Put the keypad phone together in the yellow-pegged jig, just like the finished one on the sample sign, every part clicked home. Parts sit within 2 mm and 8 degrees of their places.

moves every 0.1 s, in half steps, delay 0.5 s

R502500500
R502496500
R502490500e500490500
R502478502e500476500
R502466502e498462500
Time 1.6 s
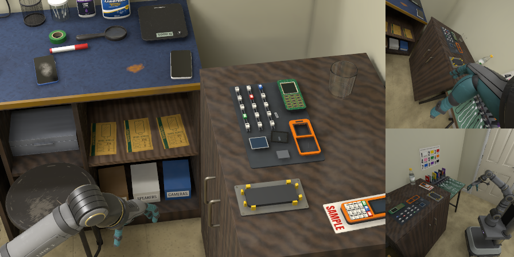C544 R464779461500600500571500570080t513490603i518589604m503590605e387777417

R502454502e500454500
R502444500e504450502
R502436500e506450504
R500442500e504450504
R500448500e502452502
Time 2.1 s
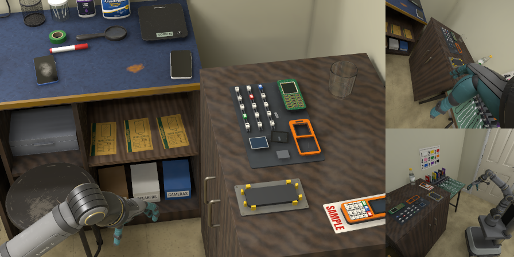C544 R464777461500600500571500570080t513490603i518589604m503590605e387773417

R502454500e498452500
R502452500e500452500
R502454500e500452498
R502452500e500452500
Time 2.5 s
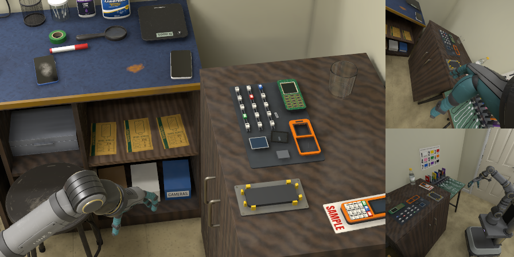C544 R464766461500600500571500570080t513490603i518589604m503590605e388764417

R502454502e500452500
R502450502e500452502
R502454502e500452500
R502452500e500452500
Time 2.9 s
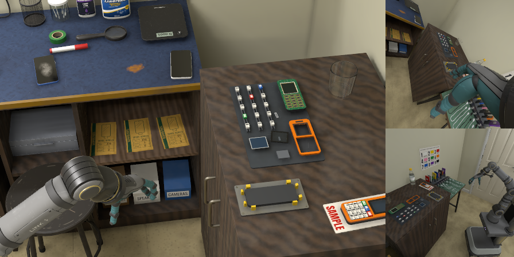C544 R464759461500600500571500570080t513490603i518589604m503590605e388758417

R502452500e500452498
R502450500e500452500
R502454500e498452498
R502454500e498452500
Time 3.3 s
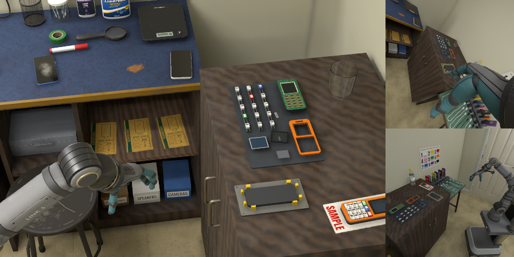C544 R464749461500600500571500570080t513490603i518589604m503590605e388747418

R500452500e500452500
R502452500e500452500
R502454502e498452498
R502460502e496450496
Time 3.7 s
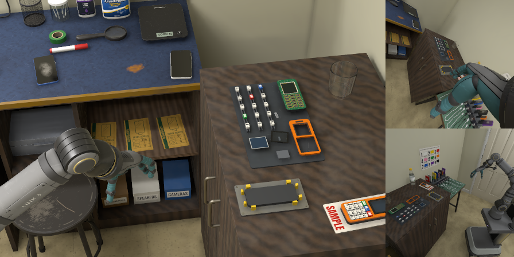C544 R464741461500600500571500570080t513490603i518589604m503590605e388740417

R502470500e494458494
R502482500e496474496
hold
hold
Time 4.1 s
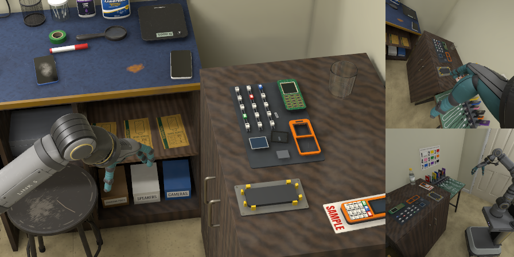C544 R464731461500600500571500570080t513490603i518589604m503590605e388729417

hold
hold
hold
B504502499
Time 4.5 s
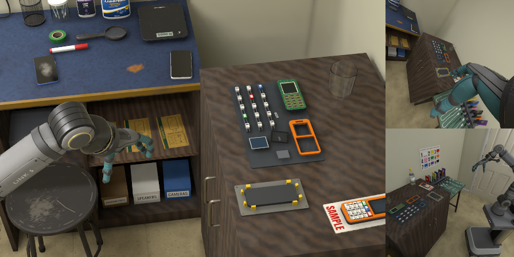C544 R464726461500600500571500570080t513490603i518589604m503590605e387723417

B512506496
B521511493
B529515491
B536519489
B543523486
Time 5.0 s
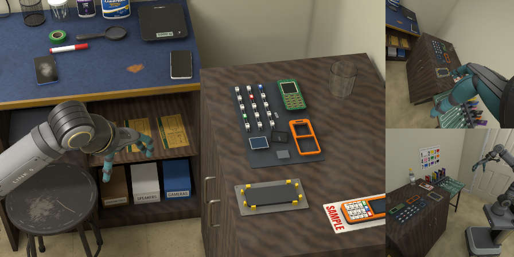C544 R464726461500600500571500570080t513490603i518589604m503590605e387724417

B550526484
B556528482
B560530481
B563532480
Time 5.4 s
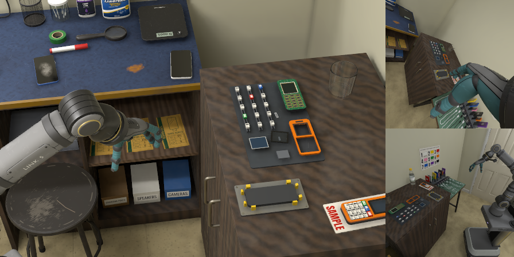C544 R468726469500600500573500569080t513490603i518589604m503590605e390724425

B564533479
B565533479
B564532479
B563531480
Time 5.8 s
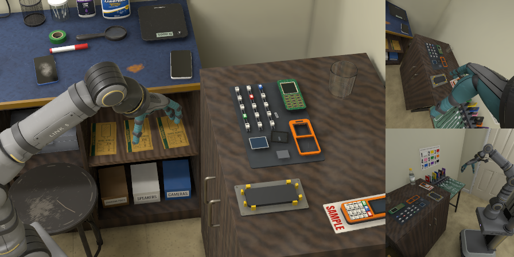C544 R478726488500600500576500565080t513490603i518589604m503590605e398724446

B559530481
B555528483
B550526484
B544523486
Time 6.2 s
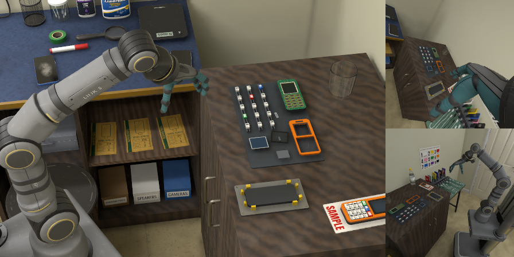C544 R494726513500600500580500560080t513490603i518589604m503590605e413724479

B536519488
B528514491
B520510493
B511506496
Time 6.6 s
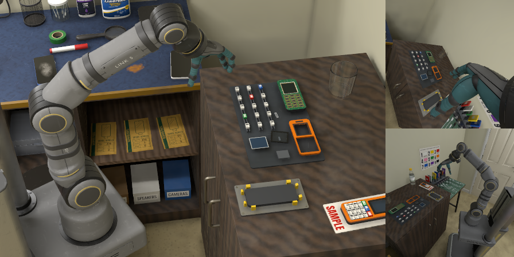C544 R506726530500600500583500556080t513490603i518589604m503590605e422724497

hold
R498498496
hold
hold
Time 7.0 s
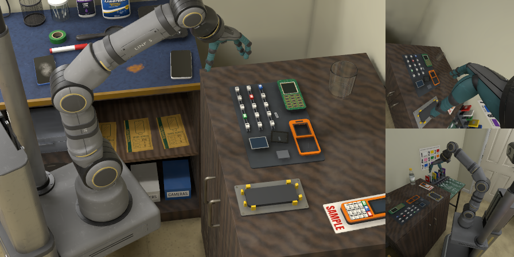C544 R515726541500600500585500553080t513490603i518589604m503590605e430724512

hold
hold
R511514511500502500500t500502501i500498501m500498500
R522530527500504500500t500505501i500495501m500495500
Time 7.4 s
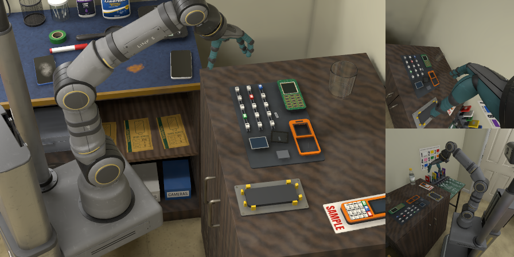C544 R516726542500600500585500553080t513490603i518589604m503590605e432724515

R537550546502508502500
R550564559502510502500i500499500m500499500
R557576568502512502500t500509501i500496501m500498500
R559580572502512502500t500501500i500499500
R559582574504512500500t500499500
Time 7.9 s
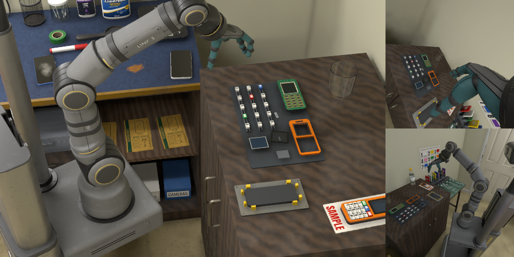C544 R516727542500600500585500553080t513490603i518589604m503589605e432724515

R559582574504512500500
R559584574504514500500
R559582574504514500500
R561584574504512500500
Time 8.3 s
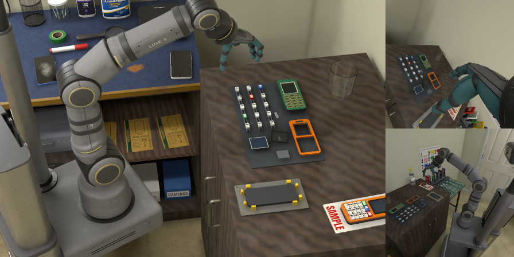C544 R525739553499600501588501547073t513498605i518583606m503585605e436723518

R561582574504512500500
R561582574504512500500
R559582574504514500500
R559582574504514500500
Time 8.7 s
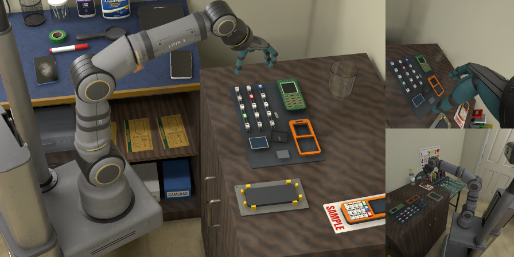C544 R534752565498600503591500541076t513495605i518583605m503584605e442723522

R559582574504512500500
R561582572504512500500
R559582572504512500500
R559584572504514500500
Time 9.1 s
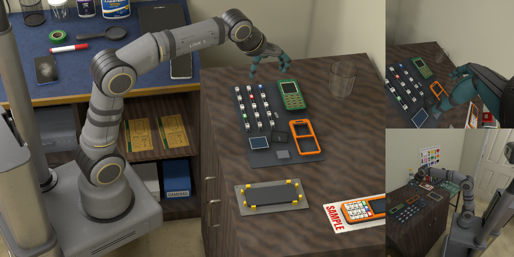C544 R547769580498600505595500532076t513495605i518583605m503584605e456727531

R557586570504514500500
R552590562504512498500
R542588549502512498500
R526576530502508498500
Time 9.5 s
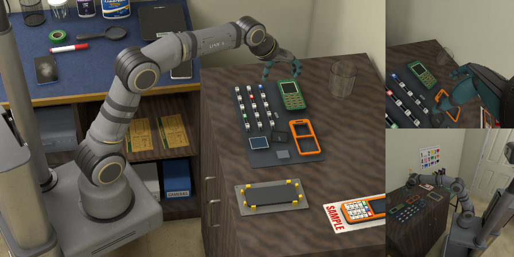C544 R557784594497600507597501525076t513495605i518583605m503584605e468735542

R513558513502506498500
R504534502
R502514500502502500500
R500502500
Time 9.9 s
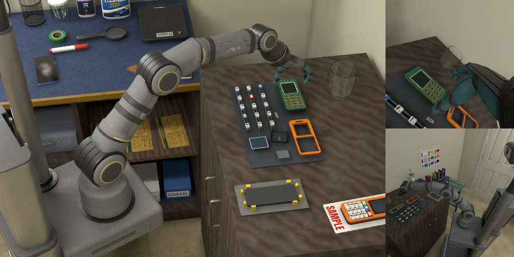C544 R567800606498600509599501517076t513495605i518583605m503584605e478748552

hold
hold
hold
hold
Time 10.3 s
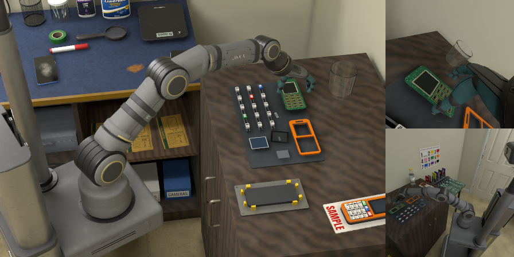C544 R569810609499599510599500513076t513495605i518583605m503584605e480752555

R502498498
hold
R502498498
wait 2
R498512500
R496524500
R496532500500498500500
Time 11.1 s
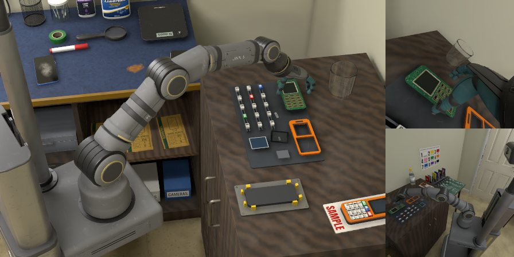C544 R569810609499599510599500513076t513495605i518583605m503584605e480752555

R498530498
R500520498
hold
hold
Rt500503500i500497500m500497500
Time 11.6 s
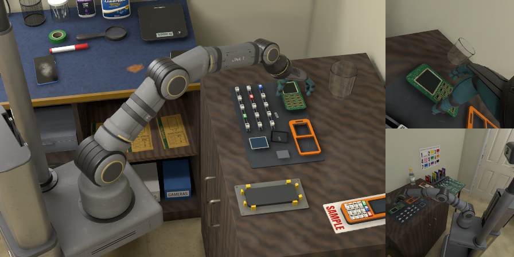C544 R569813609498599510599500513076t513495605i518583605m503584605e480752555

Rt500505500i500495500m500495500
Ri500495500m500495500
Rt500504500i500495500m500495500
Rt500504500i500495500m500495500
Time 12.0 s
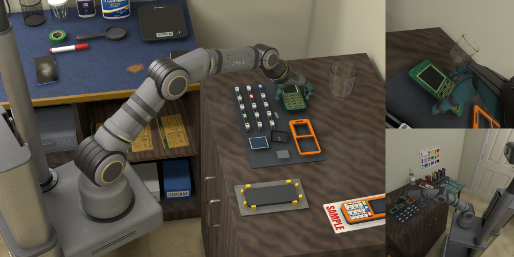C544 R569816609498599510599500514076t513495605i518583605m503584605e480753555

Rt500504500i500495500m500495500
Rt500504500i500495500m500495500
Rt500504500i501500500m500495500
Rt500499500i500501500m500495500
Rt500514500i500491500
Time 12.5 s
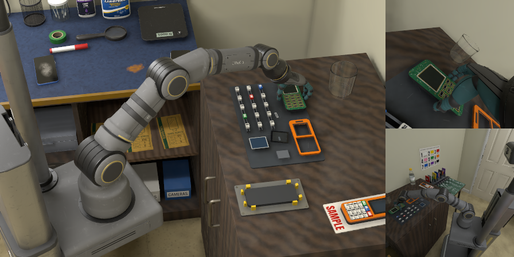C544 R569816609498599510599500514064t513501605i518577605m504578605e480753555

Rt501530496i499481498m500491498
Rt503542490i499474495m500488497
R500498500m500487497
R500486500500502500500t503541489i499473494m500485497
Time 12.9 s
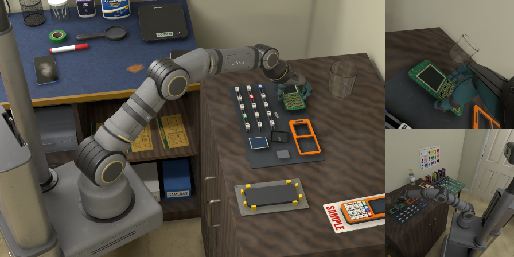C544 R569816609498599510599500514057t513503605i518574605m504573605e480753555

R500470496500504500500
R494454474500516500500
R487448451500528500500
R479458427500538500500
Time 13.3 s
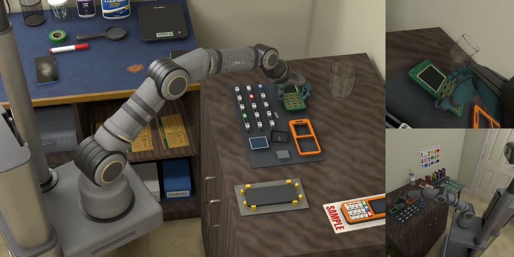C544 R569816609498599510599500514054t513506605i518572605m503572605e480753555

R476474413500542500500
R473488406500544500500
R473494404498544500500
R473498404498544500500
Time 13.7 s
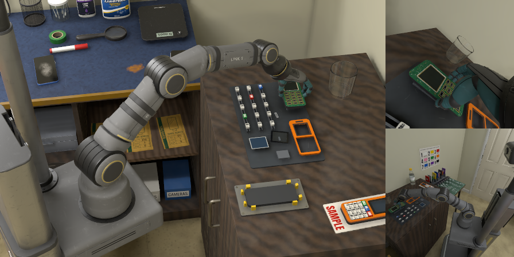C544 R568810606499599511600500505053t513506605i517572605m503572605e477749555

R473498404498544500500
R473498404500544502500
R473498404500544502500
R473500402500544500500
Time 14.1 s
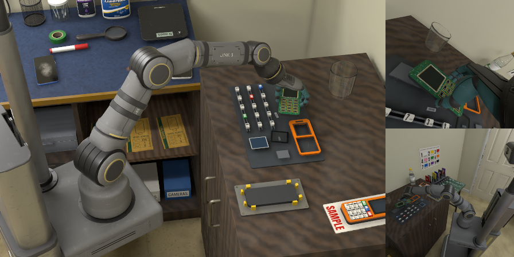C544 R563806590503599511598500479053t513506605i517572605m503572605e469740552

R473500404498544500500
R473500404498544500500
R473498406498544502500
R473500406500544502500
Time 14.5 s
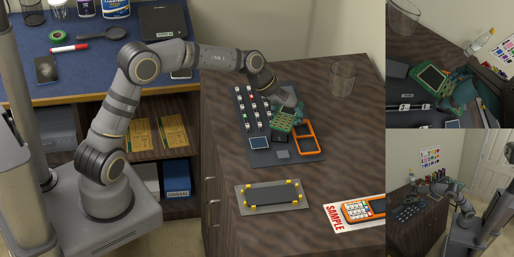C544 R558806572505599510588500453053t513506605i517572605m503572605e463735549

R473498404500544500500
R473500404498544500500
R473500406498544500500
R473500406498544502500
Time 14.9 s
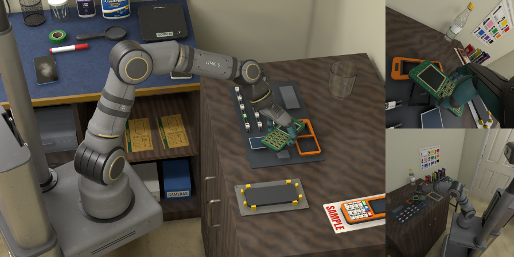C544 R554806557508599508575500433053t513506605i517572605m503572605e459733547

R475500405500544500500
R475506405500544500500
R476514411500542500500t502540489i500473495
R481526435498534502500
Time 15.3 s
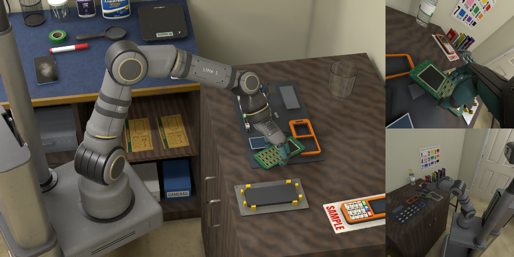C544 R549806540509599506553500415053t513506605i517572605m503572605e457731544

R489532463498524502500
R497526486500514500500
R500514496500506500500
hold
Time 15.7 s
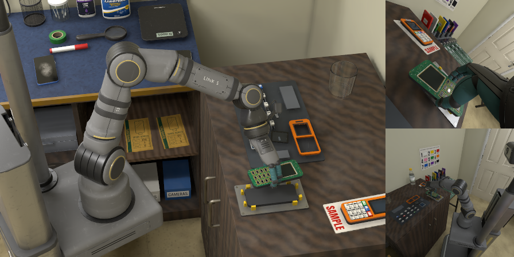C544 R544807520511599503525500403053t512506605i517572605m503572605e458730541

hold
hold
hold
R502504502500500498500
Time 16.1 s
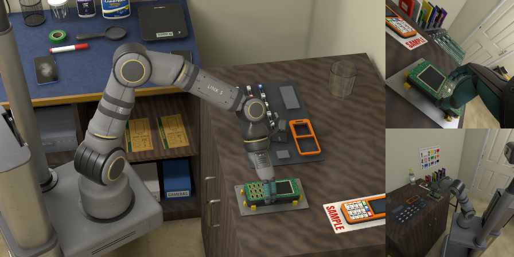C544 R543812515510599502514500401053t511506605i517572605m503572605e461732543

R502510502502500496500
R500514502
R500514500
R500512500
R502512500
R502514500
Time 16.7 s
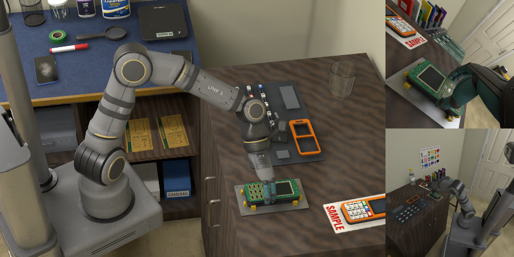C544 R543813516511599501513500401053t511506605i517572605m503572605e461732544

R502518500
R502520500
R502522500
hold
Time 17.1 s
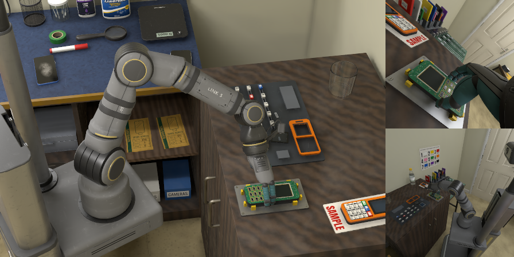C544 R543815516512599502514500401053t511506604i517571605m503572605e461732544

R502520500
hold
hold
R502510500
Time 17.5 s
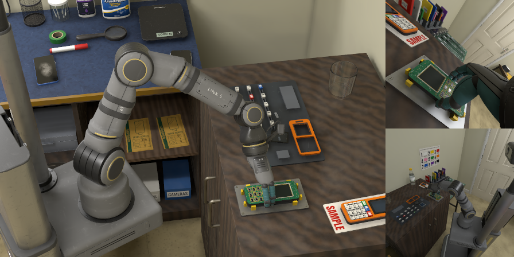C544 R543816516513599502514500401053t511505604i517571605m503572605e462733545

R502502500
R502498500
R502496500t503532495i500480497m501490499
Rt501511500i500493500m500496500
Rt500499500i500501500m500500499
Rt500499500i500501500m500501500
Rt500499500i500502500m500502500
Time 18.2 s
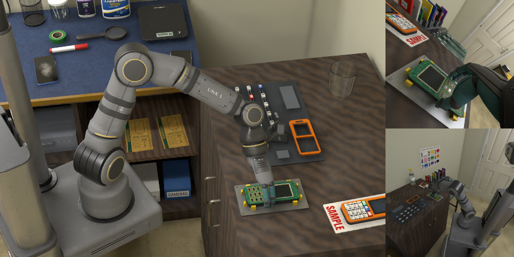C544 R543816516512599502513500401053t511505604i517571605m503572605e462733544

Rt500499500i500502500m500502500
Rt501495499i500505500m500505500
Rt501495500i500506500m500506500
Rt501498500i500504500m500504500
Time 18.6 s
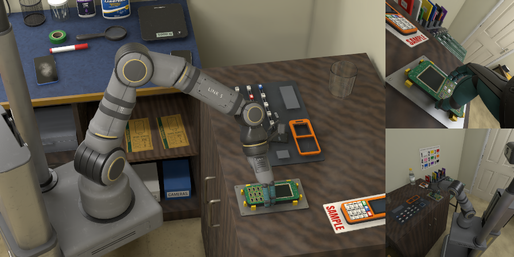C544 R543815516512599502513500401057t511503604i517572605m503573605e462733544

Rt501501500i500501500m501500500
R500496500t501505500i500497500m500496500
R500482506t501507500i500495500m500494500
R499468520i500495500
R500464552498500504500t500507500m500498500
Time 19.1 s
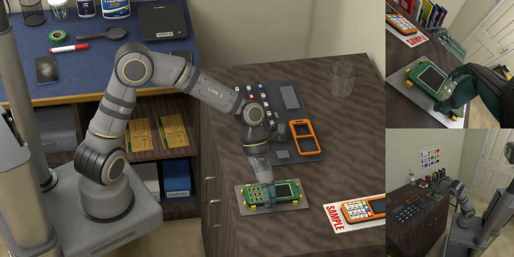C544 R543815516512599502514500401068t512498604i518578605m503579605e462732544

R498472584498500506500t501517499i500490500m500495500
R500486610499500508500t500501500i500499500m500499500
R498494620499500510500
R499500624499500510500
R499500622499500510500
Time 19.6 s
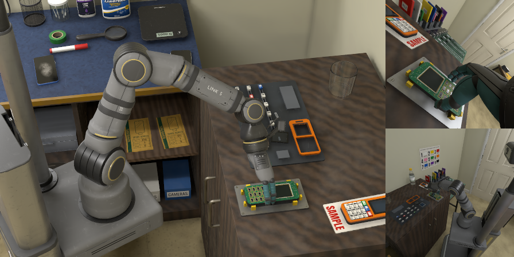C544 R543812517512599502514500401057t513504604i518575605m503574605e460732544

R498504618501500508500
R498510608501500508500
R498520580500500506500
R499526550500500506500
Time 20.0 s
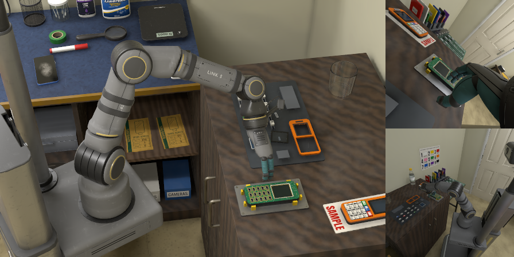C544 R542809537507600501513500401050t513509604i518572605m503572605e461735551

R502520522
hold
hold
hold
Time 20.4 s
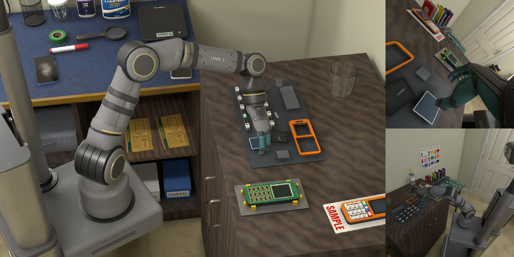C544 R541810559502600500513500401053t513507604i518573605m503572605e464742559

R500508500
R500516504
R500522504
R500520502
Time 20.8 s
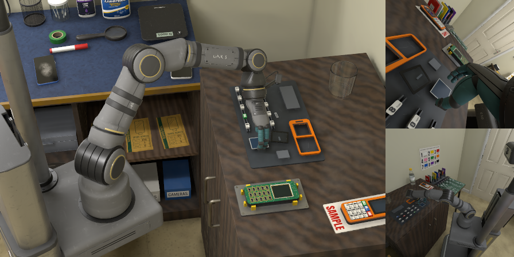C544 R541813563500600500513500401053t513507604i518573605m503572605e465745560

hold
hold
hold
Rt500504500i500497500m500497500
Rt500506500i500495500m500495500
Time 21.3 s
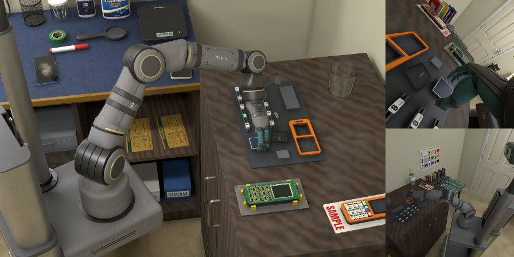C544 R541816564500600500513500401053t513507604i518573605m503572605e466746561

Ri500495500
Rt500505500i500495500m500495500
Rt500504500i500495500m500495500
Rt500504500i500495500
Rt500499500i500498500m500498500
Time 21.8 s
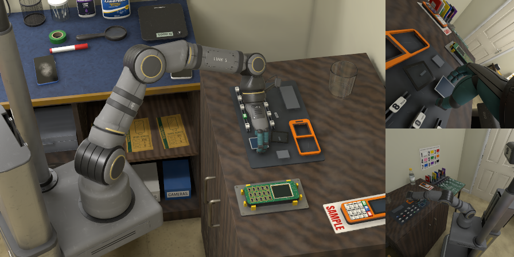C544 R541817564500600500513500401048t513509604i518570605m503570605e466746561

Rt500503500m501500500
Rt500507500i500497500m500499500
R502488498
R502476496t500508499i500496499m500498499
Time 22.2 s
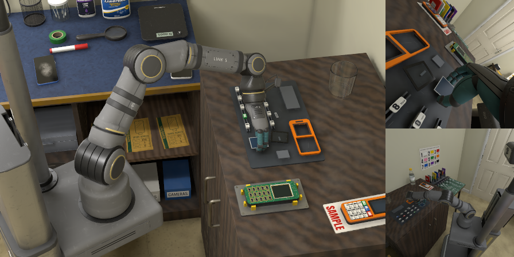C544 R541817564500600500513500401039t513513604i518565605m503565605e466746561

R506462477i500495499m500496499
R511458453t500505499i500495499m500496500
R519464423
R521478420t500501501i500498501m500498501
R512492447t500501501i500498501m500496501
